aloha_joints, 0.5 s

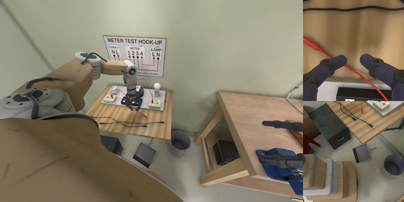R joints 120 47 -103 113 -38 36 -171, 355 -91 399, -6 73 -68, 98 -7 -16, 126, tips 0 -74 146, 0 74 147. L joints 79 58 -102 73 -72 8 53, 350 471 70, -12 -11 -99, -61 79 -1, 17, tips 0 17 146, 0 -16 147. Torso joints 595. Base. Camera 77 55 647, 52 47 -71, 67 -75 0
[1.387, 1.013, -1.786, 1.266, -1.264, 0.148, 0.916, 0.13, 0.000, 0.017, 0.146, 0.000, -0.016, 0.147, 2.088, 0.816, -1.803, 1.978, -0.668, 0.633, -2.987, 1.00, 0.000, -0.074, 0.146, 0.000, 0.074, 0.147, 0.595, 0.000, 0.000, 0.000]

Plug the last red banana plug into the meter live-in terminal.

[1.485, 0.920, -1.914, 1.540, -1.276, -0.064, 0.589, 0.13, 0.000, 0.017, 0.146, 0.000, -0.017, 0.147, 2.086, 0.816, -1.804, 1.980, -0.667, 0.630, -2.988, 1.00, 0.000, -0.074, 0.146, 0.000, 0.074, 0.147, 0.597, 0.000, 0.000, 0.000]
